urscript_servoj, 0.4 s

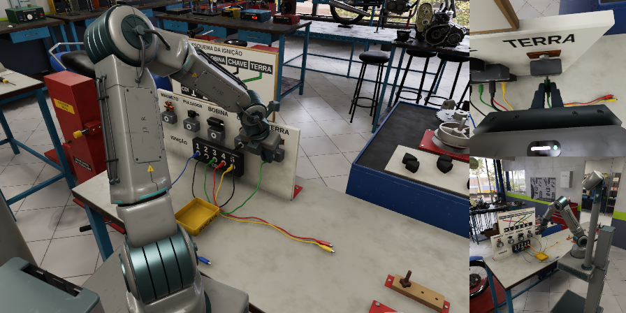R joints -50 29 -62 121 55 26 -38, 564 -27 183, 44 -9 -89, -20 -98 0, 11. Torso joints 591. Base. Camera -230 -280 714, 77 35 -54, 41 -91 -1
servoj([-0.8737, 0.5016, -1.0879, 2.1180, 0.9560, 0.4562, -0.6611])
rq_move(230)
set_torso([0.591])
set_base([0.000, 0.000, 0.0000])

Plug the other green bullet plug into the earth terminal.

servoj([-0.8249, 0.5355, -1.0587, 2.0643, 0.9642, 0.4814, -0.6601])
rq_move(255)
set_base([0.000, 0.000, 0.0002])
